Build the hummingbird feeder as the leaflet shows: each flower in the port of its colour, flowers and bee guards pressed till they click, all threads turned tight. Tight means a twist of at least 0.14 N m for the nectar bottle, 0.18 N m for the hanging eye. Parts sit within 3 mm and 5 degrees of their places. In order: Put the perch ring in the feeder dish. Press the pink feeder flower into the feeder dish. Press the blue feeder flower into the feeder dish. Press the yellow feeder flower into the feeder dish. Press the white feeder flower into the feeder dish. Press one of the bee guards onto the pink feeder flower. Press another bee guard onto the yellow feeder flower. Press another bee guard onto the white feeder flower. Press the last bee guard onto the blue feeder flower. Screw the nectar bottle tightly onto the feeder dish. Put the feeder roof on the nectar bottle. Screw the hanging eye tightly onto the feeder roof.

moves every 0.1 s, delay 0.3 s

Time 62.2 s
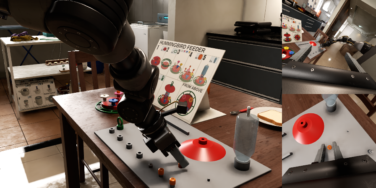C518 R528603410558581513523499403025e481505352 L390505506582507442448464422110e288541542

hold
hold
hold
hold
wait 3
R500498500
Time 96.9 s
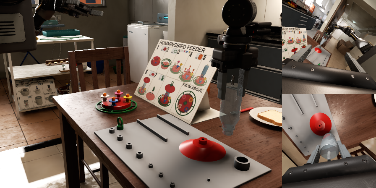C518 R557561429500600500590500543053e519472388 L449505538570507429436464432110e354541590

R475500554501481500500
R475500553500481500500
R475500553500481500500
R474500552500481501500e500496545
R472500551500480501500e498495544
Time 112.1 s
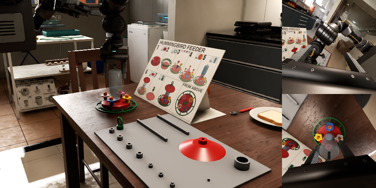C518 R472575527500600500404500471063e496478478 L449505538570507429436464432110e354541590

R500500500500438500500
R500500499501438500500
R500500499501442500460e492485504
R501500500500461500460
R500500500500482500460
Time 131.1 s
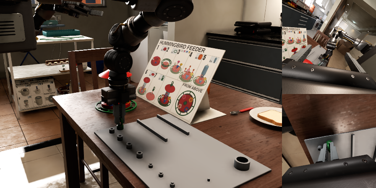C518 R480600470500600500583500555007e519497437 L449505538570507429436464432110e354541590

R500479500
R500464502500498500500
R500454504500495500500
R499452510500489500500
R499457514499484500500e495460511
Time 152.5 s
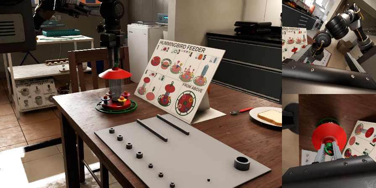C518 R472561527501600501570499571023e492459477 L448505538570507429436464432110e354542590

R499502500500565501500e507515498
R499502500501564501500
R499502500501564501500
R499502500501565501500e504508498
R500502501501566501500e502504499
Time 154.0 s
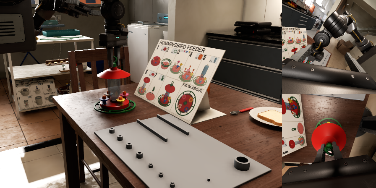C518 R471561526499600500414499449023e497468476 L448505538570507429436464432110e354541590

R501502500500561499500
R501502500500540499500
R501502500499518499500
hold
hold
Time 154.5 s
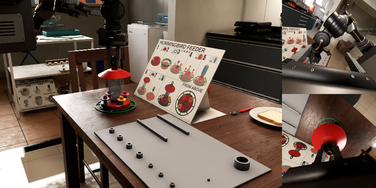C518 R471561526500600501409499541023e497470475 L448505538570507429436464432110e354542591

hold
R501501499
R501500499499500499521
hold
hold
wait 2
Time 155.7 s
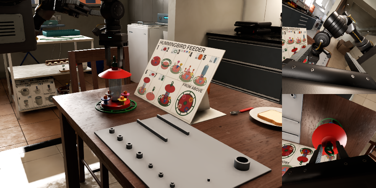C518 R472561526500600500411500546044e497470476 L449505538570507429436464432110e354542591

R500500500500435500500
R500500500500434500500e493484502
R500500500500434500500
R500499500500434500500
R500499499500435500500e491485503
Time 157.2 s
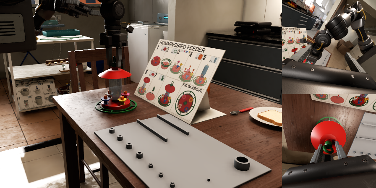C518 R472561526500600500588500452024e488454479 L449505538570507429436464432110e354542590

R500501500500519500500
R500502500500537500500
R500502500500548500500
R501502500500548500500
R501502500499531500500
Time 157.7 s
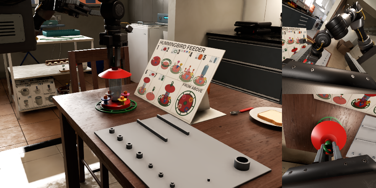C518 R472561526500600501575500434023e490455478 L448505538570507429436464432110e354542591

R500502499499514500500
R500502499
hold
hold
R500503499
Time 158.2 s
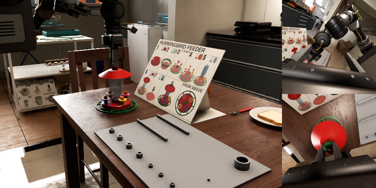C518 R472561527500600501538501408023e492459477 L448505538570507429436464432110e354542590

R500505499
R500506499499511500500
R501507499499531500500
R501507499499545500500
R501507499499547500500
R501507498499540501500
R501507498499530501500
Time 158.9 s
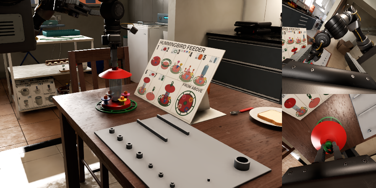C518 R471561527501600501505501400023e494462477 L448505538570507429436464432110e354542590

R501507497499523501500
R500507497499518501500
R500508497499516501500
R500508497499515501500
R500507497499515501500
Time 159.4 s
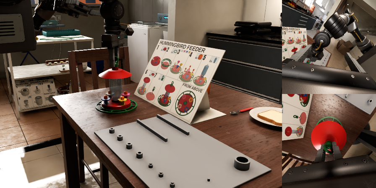C518 R472561527501600502456502410023e496466476 L448505538570507429436464432110e354542590

R500507497498516501500
R500508497498516501500
R500508496499515501500
R500507496499515501500
R500508496499516501500
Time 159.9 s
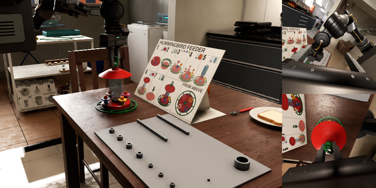C518 R472561527501600501434502425023e496468476 L448505538570507429436464432110e354542590

R500508497499516501500
R500507497499515501500
R499508497499515501500
R499508498499516501500
R499507498499515501500
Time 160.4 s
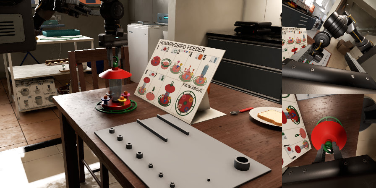C518 R472561527501600501417502444023e497470476 L448505538570507429436464432110e354542590

R499507498499511501500
R499508498499508501500
R499508498499506502500
R499507498499505502500
R499507499499506501500
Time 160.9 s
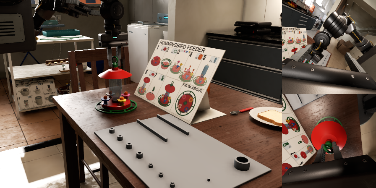C518 R472561527502600501408502462023e497471476 L448505538570507429436464432110e354542591

R499507499499506501500
R501500500500499500500
hold
hold
hold
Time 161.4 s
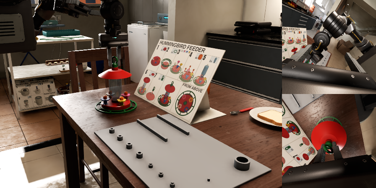C518 R472561527501600501405501468023e497472476 L448505538570507429436464432110e354542590

hold
hold
R500500500500500500525
hold
hold
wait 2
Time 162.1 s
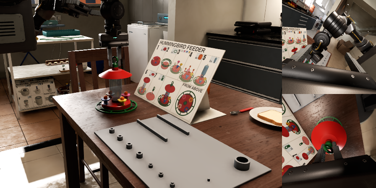C518 R472561527501600501406502466027e497472476 L448505538570507429436464432110e354542591

hold
R500499500
R500490500e498487499
R500479500e496474497
R499467499e494465495
R497462495e494460491
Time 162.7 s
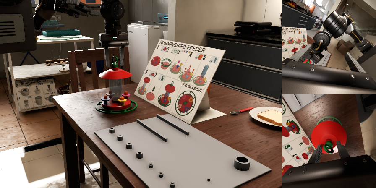C518 R472560527501600501406501466048e497470476 L449505538570507429436464432110e354542591

R493465482500500501500e501464483
R488473467
R485481458
R485486458
R487490465
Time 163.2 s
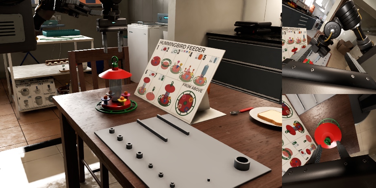C518 R469544519501600501406501466048e497453469 L448505538570507429436464433110e354542591

R491494476
R495497488
hold
hold
hold
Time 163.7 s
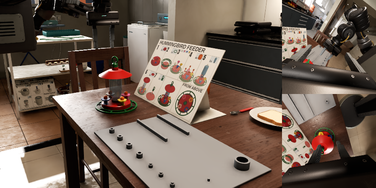C518 R464540506501600501406501466048e501450461 L448505538570507429436464432110e354542591

hold
hold
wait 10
R500500499501500500500
hold
hold
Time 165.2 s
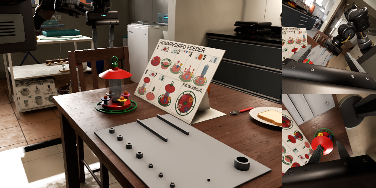C518 R464540506501600501406501466048e501450461 L449505538570507429436464432110e354542591

done
